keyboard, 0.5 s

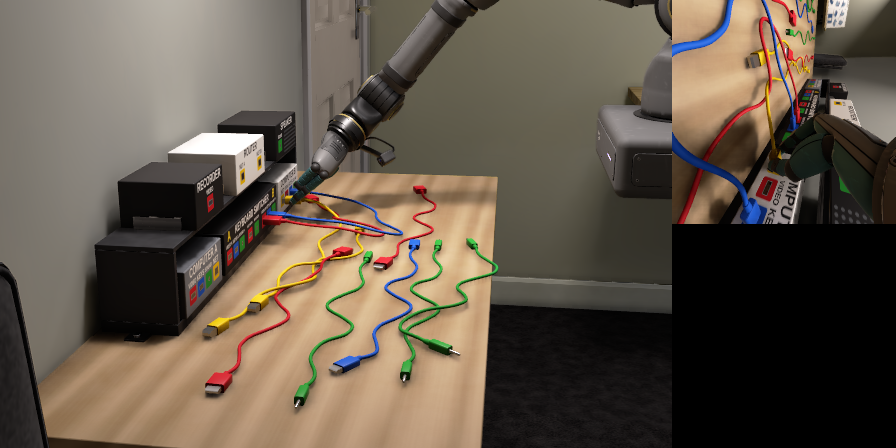R -67 364 1431, -67 74 12, -20 -2 -98, 2, tips 13 29 105, 14 49 106, 5 38 52. Base. Camera 1165, 0 28 96, 100 1 0

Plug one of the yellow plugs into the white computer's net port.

> a1 f1 s2 x2
